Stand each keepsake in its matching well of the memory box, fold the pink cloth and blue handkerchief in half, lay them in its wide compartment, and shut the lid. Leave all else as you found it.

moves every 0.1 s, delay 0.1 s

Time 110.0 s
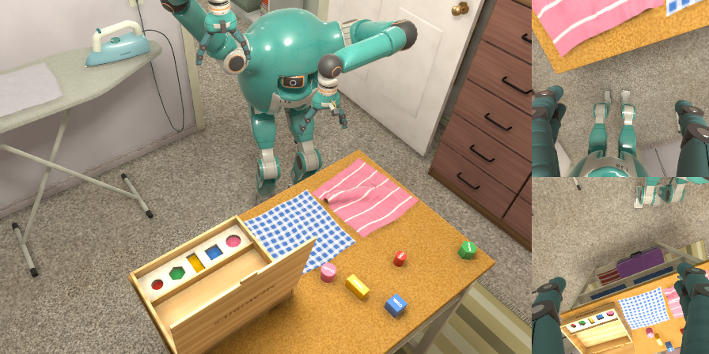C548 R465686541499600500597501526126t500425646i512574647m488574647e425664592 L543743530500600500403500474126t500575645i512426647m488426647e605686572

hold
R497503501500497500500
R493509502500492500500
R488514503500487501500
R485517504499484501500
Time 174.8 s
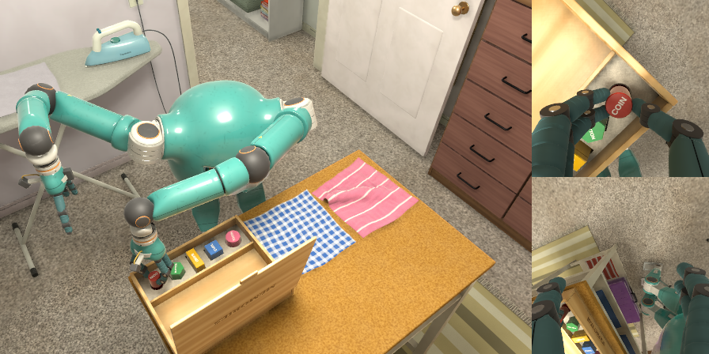C548 R363738438502599490471510595126t500425646i512574647m488574647e334701510 L421764403498599487403501526022t500520645i512480647m488481646e488704447

L500506500501500500500
L500506500
L500506500
L500506500
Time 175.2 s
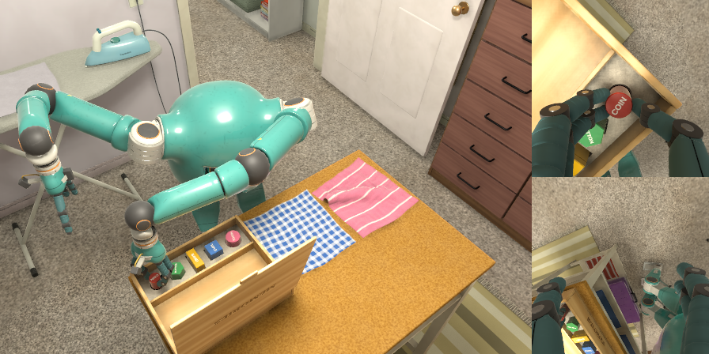C548 R363738438502599490471510595126t500425646i512574647m488574647e334701510 L421766403498599489403501526022t500520645i512480647m488481646e488705447

L500505500
L500505500
L500506500
L500505500
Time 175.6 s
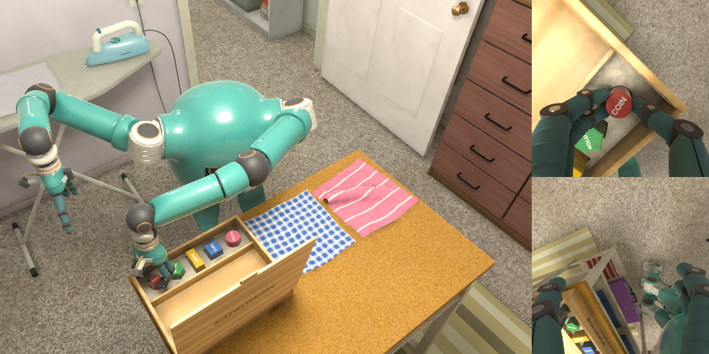C548 R363738438502599490471510595126t500425646i512574647m488574647e334701510 L421769403498599488403501526022t500520645i512480647m488481646e488707447

hold
hold
Lt500490497i500507498m500508498
Lt500496499i500503499m500503499
Lt500501500i500499500m500499500
Lt500502500i500498500m500498500
Lt500503500i500497500m500497500
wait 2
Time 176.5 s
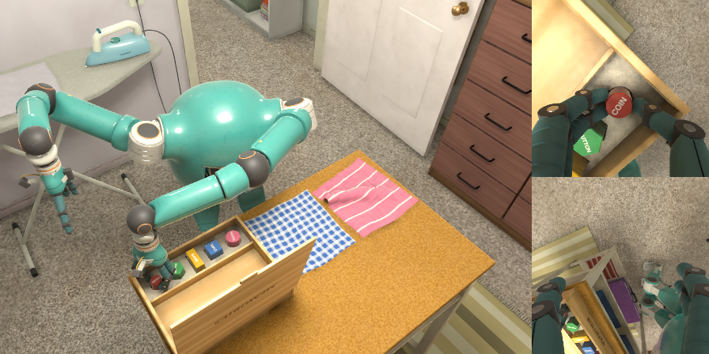C548 R363738438502599490471510595126t500425646i512574647m488574647e334701510 L421770403498599488403501526028t500523645i512477647m488478647e488707446

Lm500499500
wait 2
L500499500
L500490500
L500479500
L500477500
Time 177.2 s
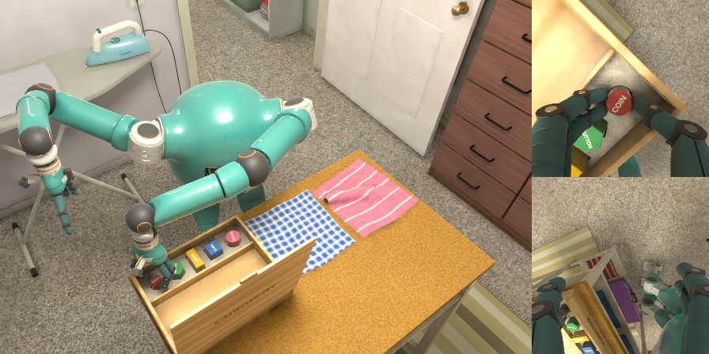C548 R363738438502599490471510595126t500425646i512574647m488574647e334701510 L421767403498599488403501526030t500524645i512476647m488477647e488706447

L500482500
L500490500
hold
hold
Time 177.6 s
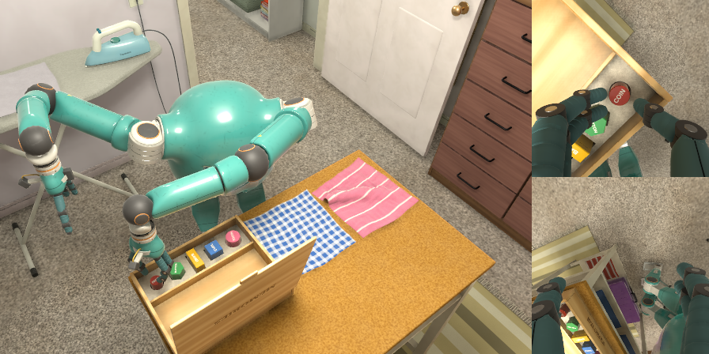C548 R363738438502599490471510595126t500425646i512574647m488574647e334701510 L421760403498599488403501526030t500524645i512476647m488477647e487703448

hold
L500488500
L500476500
L500475500
L499481500
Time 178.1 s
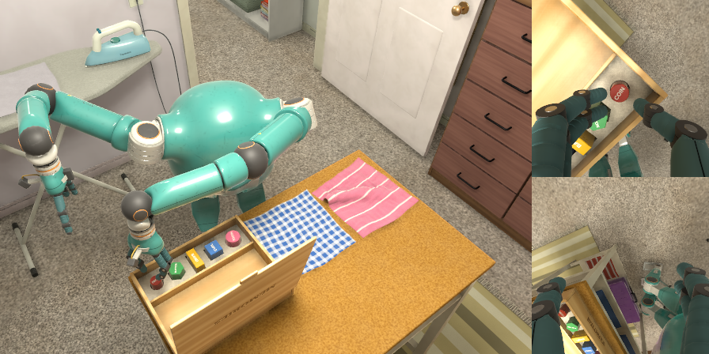C548 R363738438502599490471510595126t500425646i512574647m488574647e334701510 L421755403498599489403501526030t500524645i512476647m488477647e487701449

L500490500
hold
hold
L500500500
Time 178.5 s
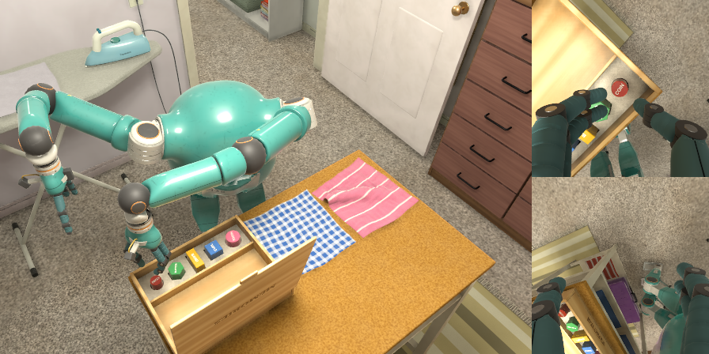C548 R363738438502599490471510595126t500425646i512574647m488574647e334701510 L421750403498599489403501526030t500524645i512476647m488477647e486699450

B499500501
B497499509
B494498523
B490496539
B486493553
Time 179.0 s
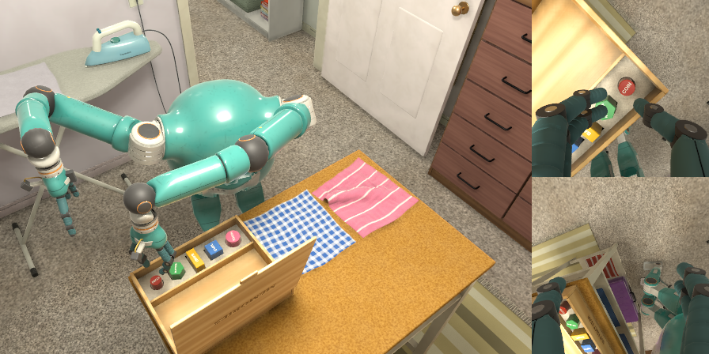C548 R367738433503599490465510593126t500425646i512574647m488574647e334701504 L428750403498599489402501520030t500524645i512476647m488477647e489699454

B484492562
B483491567
B483491567
B484492564
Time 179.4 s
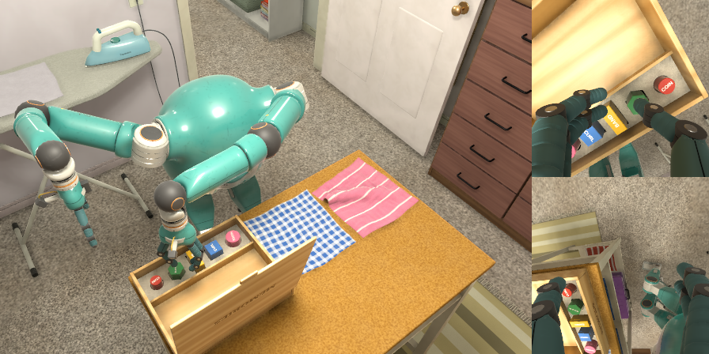C548 R380738424505599491450510586126t500425646i512574647m488574647e334701490 L445750405500599488400501502030t500524645i512476647m488477647e495699464

B486493556
B489495543
B492497528
B497499512
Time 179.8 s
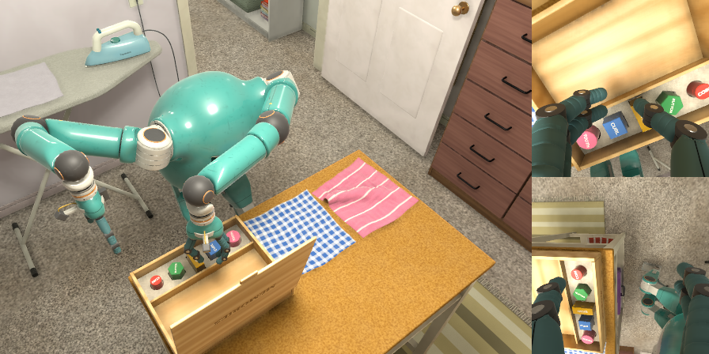C548 R393738418506599492436510576126t500425646i512574647m488574647e339701473 L461750409502599489401501486030t500524645i512476647m488477647e502699478

hold
hold
hold
hold
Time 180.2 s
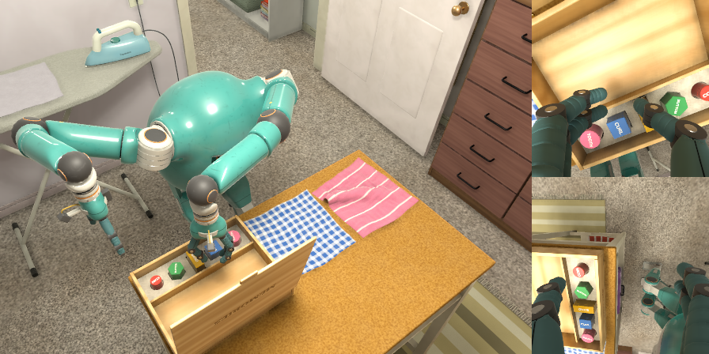C548 R394738417506599492436510576126t500425646i512574647m488574647e339701473 L462750409502599489401501486030t500524645i512476647m488477647e502699478

R515501505t500503500i500497500m500497500 L512501509500495500500t500503500i500497500m500497500
R531503510t500512500i500489500m500489500 L526502518501489501500t500512500i500489500m500488500
R544504515501501501500i500488500m500488500 L539502525501484502500t500519500i500481500m500480500
R550505517t500510499i500489499m500489499e515494459 L543502529502482501500t500523500i500477500m500477500
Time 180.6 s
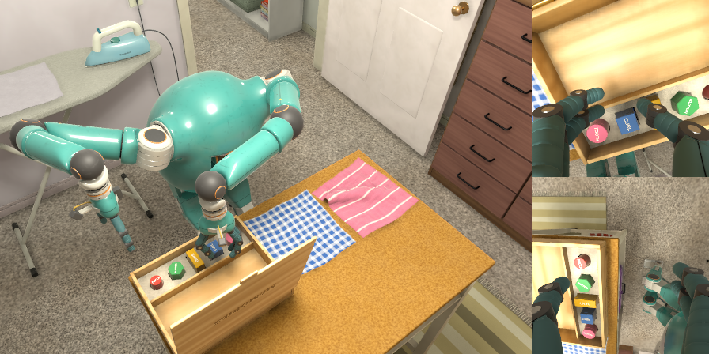C548 R403739421506599492436510576116t500433646i512566647m488566647e340700469 L469750414503599489403500475044t500531646i512470647m488471647e511696478

R552506518501501501500t500507499i500490499m500490499e520497449 L543502531502481501500t500516500
R552506517501501501500t500506500i500489500m500489500e528500441 L543503531502481501500i500491499
R552505517502501501500t500506500i500495500m500495500e537506434 L544502531502481501500
R552505517t500506500i500495500m500495500 L543502530502481501500
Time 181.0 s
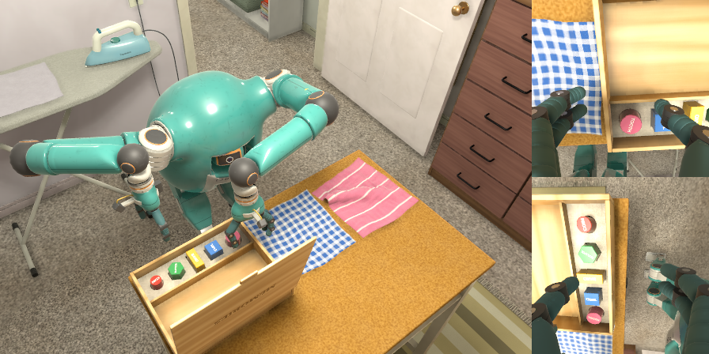C548 R426741428504600493437508577094t500442646i512553647m488553647e349698447 L488751427505600492414500448081t500550646i512451647m488451647e534690486

R552506518t500502500i500499500m500499500 L543502531502481501500
R553506518501501501500t500505501i500491500m500491500 L543502531502481501500
R553505518t500501500i500499500m500499500e576514451 L543502530502481501500e534493531
R553506517t500506500i500495500m500495500e574508466 L544502530501481500500
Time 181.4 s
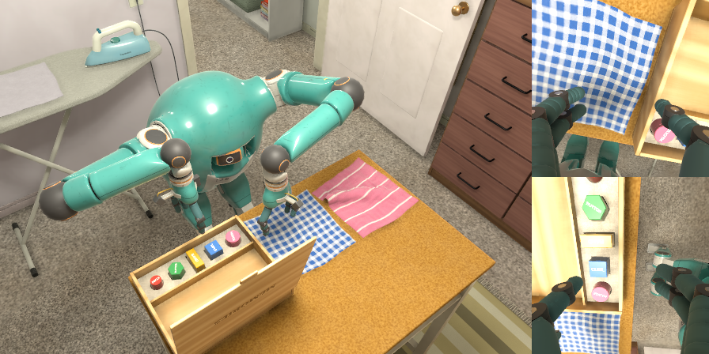C548 R449744436503600495438506578083t500447646i512548647m488548647e375705418 L507752441505600495433500426082t500550646i512451646m488451647e553687498

R552506517501501500500t500502499i500502500m500502500e570506477 L543501530501481500500
R552507518t500501500i500502500m500502500e568502487 L542502530501482501500
R552507518501501501500e562494495 L543504530502482501500
R552507518e558493501 L543503530501481501500
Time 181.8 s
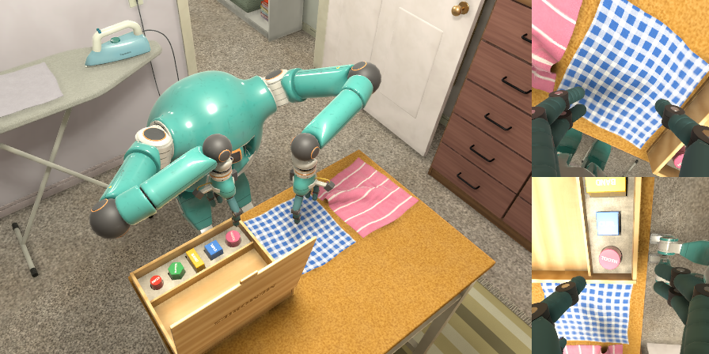C548 R472747444502600496439505579082t500450646i512548647m488548647e406707407 L527753454506600497457500410082t500550646i512451646m488451647e566685513

R552507517 L543503530501481501500
R552508517501500500500 L543504530501481501500
R551508517501501500500 L543504529501481501500
R551508517 L543505530500482501500e514507542
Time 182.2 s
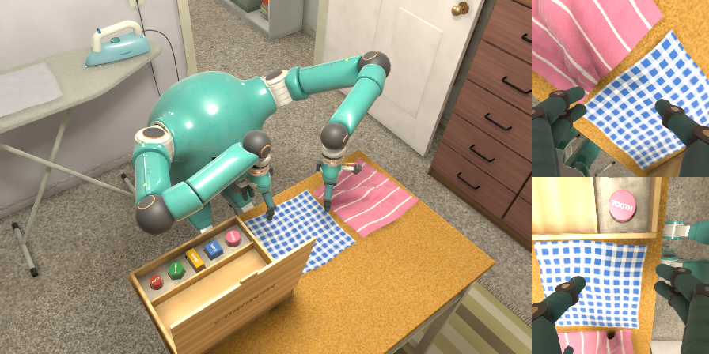C548 R495750452501600497440502580083t500449646i512549647m488549647e433706409 L546754467504600500485500401082t500550646i512451646m488451647e577688531

R551508517501501500500 L543505529500482501500e511507541
R551508517 L542504529500481501500e509509540
R551509517 L543505530501481501500e507511539
R551509517501501499500 L543505529500482501500e504511537
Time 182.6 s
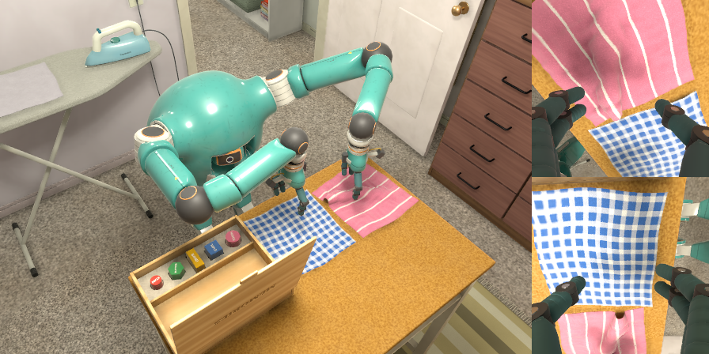C548 R518753459500600499441501580083t500449646i512549647m488549647e455708417 L565756480502600500514500401082t500550646i512451646m488451647e582692550

R552509517 L544505529500482500500
R552508517 L544504530500481500500
R551508517501500500500 L543505530501481501500
R548507516 L540505527500483501500
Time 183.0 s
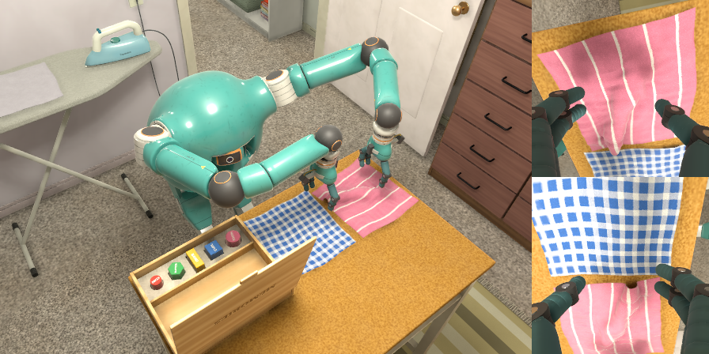C548 R540758467499600500441500581083t500449646i512549647m488549647e473709431 L585759493500600501541501409082t500550646i512451646m488451647e584697566

R539506513 L533504522500486500500
R528503509500501499500 L523502516500490500500
R514501504 L511501507500495500500
R504500501 L503500501
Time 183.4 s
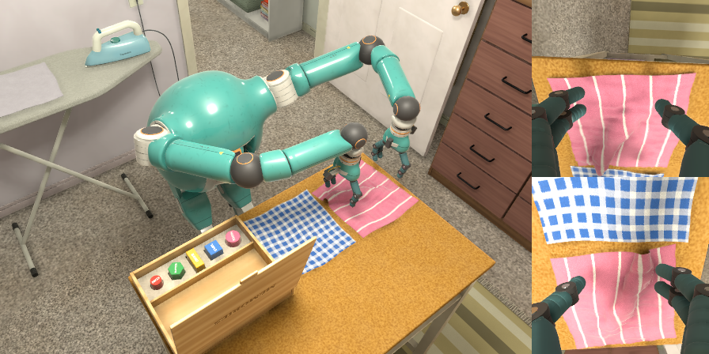C548 R556760472498600501442498582083t500449646i512549647m488549647e485711448 L598760502499600501558501418082t500550646i512451646m488451647e583701575

hold
hold
hold
hold
R496503504497500498500 L498508499
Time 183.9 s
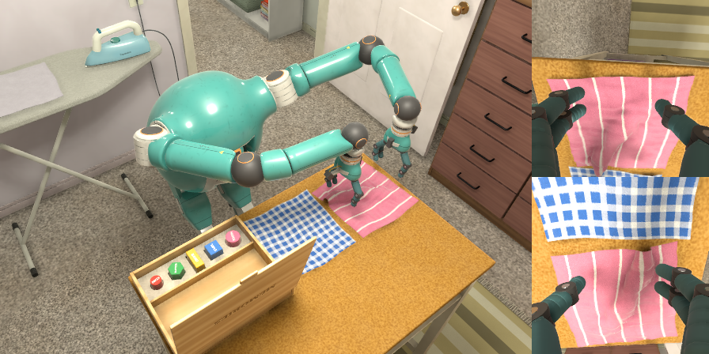C548 R556760472499600501442499582083t500449646i512549647m488549647e486711449 L598760502499600501558501419082t500550646i512451646m488451647e583701575

R491506509493500495500 L496517498
R487508514489500493500 L495522498501500500500
R485511516487500491500 L495523498
R486515514489500492500 L496522499
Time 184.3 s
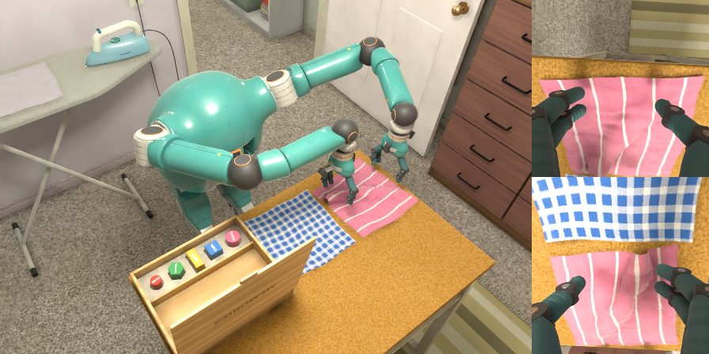C548 R553762476506599491443511581083t500449646i512549647m488549647e484710446 L597766501499600501558502418082t500550646i512451646m488451647e584702574

R488519511491500494500 L498519500e500499499
R493521507495500496500 L499516500
R497518503498500498500 L499512499
R499511501 L499508500
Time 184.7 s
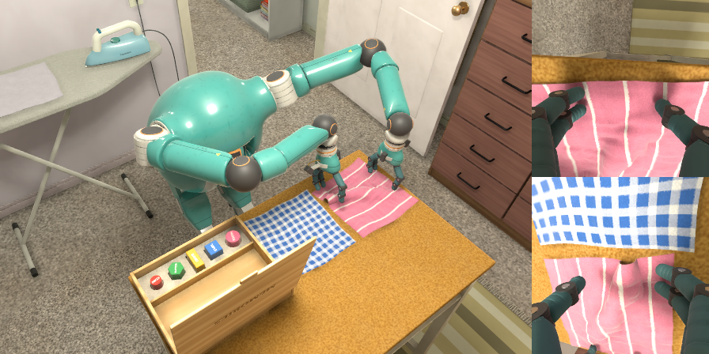C548 R548771481517596477445528578083t500449646i512549647m488549647e483711444 L595775501499600501558502418082t500550646i512451646m488451647e584702572

hold
R500500500
hold
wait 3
R500501500
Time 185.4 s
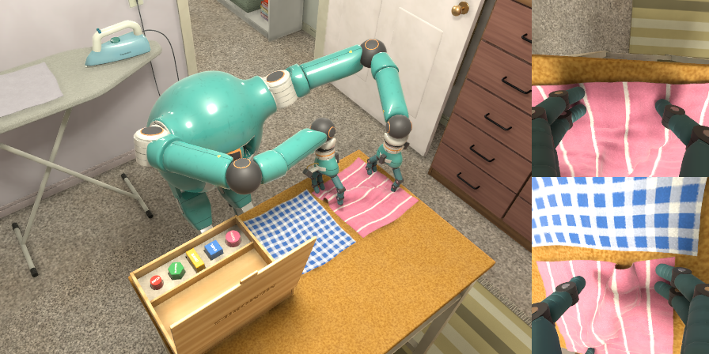C548 R548772481517596477445528578083t500449646i512549647m488549647e483712444 L595776501500600501558501418083t500551646i512451646m488451647e584702573

R500502500
hold
R500501500 Lm500499500
R500502500 Lm500499499
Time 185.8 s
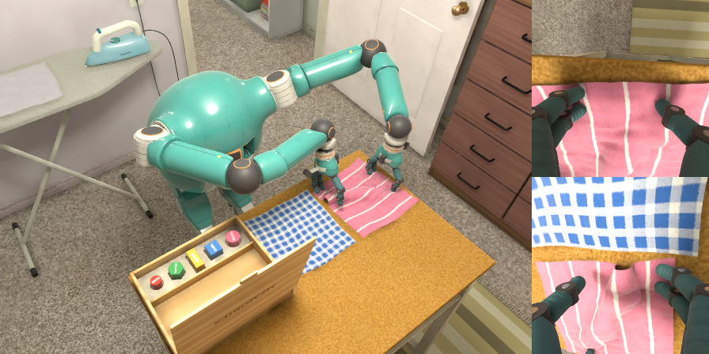C548 R548773481517596477445528578083t500449646i512549647m488549647e483712444 L595776501500600501558501418083t500551646i512451646m488451647e584702573

Li500499501
hold
R498501503
R492502510 Li500499500
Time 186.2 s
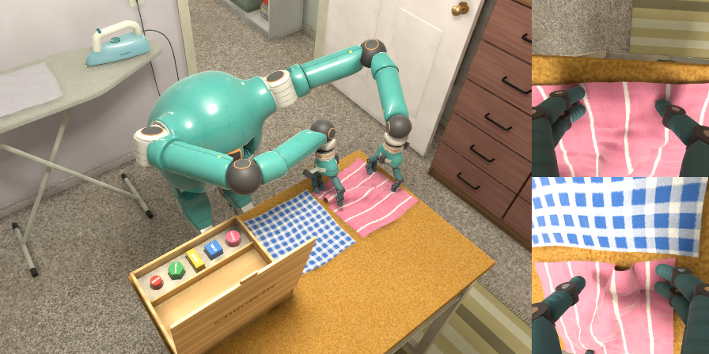C548 R548773481517596477445528578083t500449646i512549647m488549647e483712444 L595776501500600501558501418083t500551646i512451647m488450646e584702573

R488502514 Lm500500501
R487502516
R490501512
R495501506
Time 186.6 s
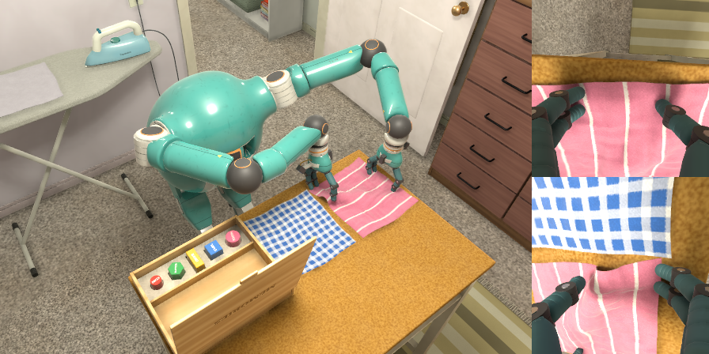C548 R543774487517596477445529578081t500449646i512548647m488548647e483712444 L595776501500600501558501418083t500551646i512451647m488450647e584702572

Ri500502500m500502500
hold
hold
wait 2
R499485502m500502500
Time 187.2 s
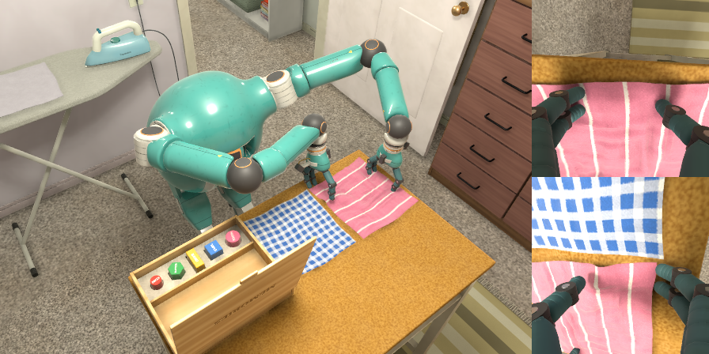C548 R542774488517596477445528578082t500449646i512549647m488549647e483712445 L595776501500600501558501418083t500551646i512451647m488450647e584702573

R499471502501500501500
R506468492505500504500m500501500 Li500499500
R516475479509500507500
R524484470512500509500m500499500
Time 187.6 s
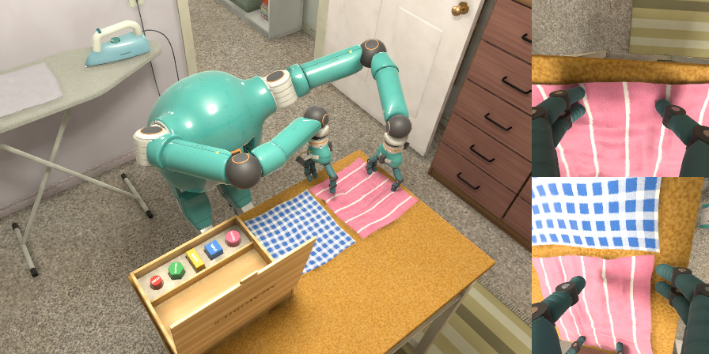C548 R543765487514597480444524579083t500449646i512550647m488550647e482708445 L595776501500600501558501418083t500551646i512451647m488450647e584702573

R526493468513500509500
R522498473511500507500 Li500498500
R516498480507500505500 Lt500500499i500498499
R509498490503500502500
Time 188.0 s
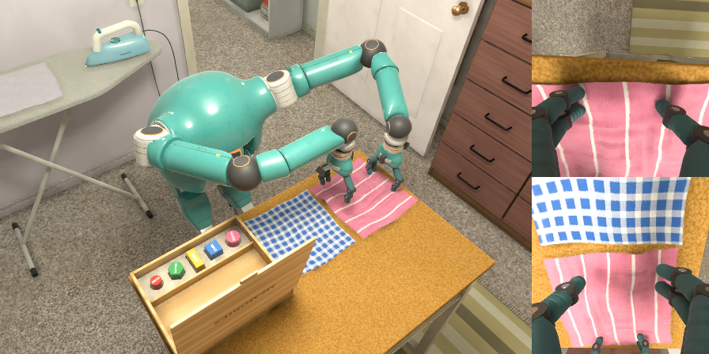C548 R552760474501600498442502582083t500449646i512550647m488550647e484710446 L595776501500600501558501418083t500551646i512451647m488450647e584702573

hold
Lm500501500
R500500500500500500500 Lt500499501i500500501
Li500501501
